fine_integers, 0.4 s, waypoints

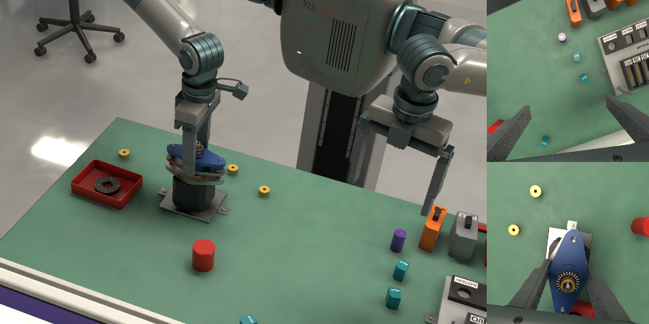R 579 -51 116, 0 0 -100, 97 23 0, 58. L 583 371 265, 0 0 -100, 0 100 0, 128. Camera 1545 633 1051, -68 -40 -62, -56 83 8
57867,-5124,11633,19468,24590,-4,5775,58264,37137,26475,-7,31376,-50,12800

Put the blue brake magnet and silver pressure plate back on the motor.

57805,-5118,11536,19476,24590,10,4888,58238,37133,26490,-8,31374,-19,12800
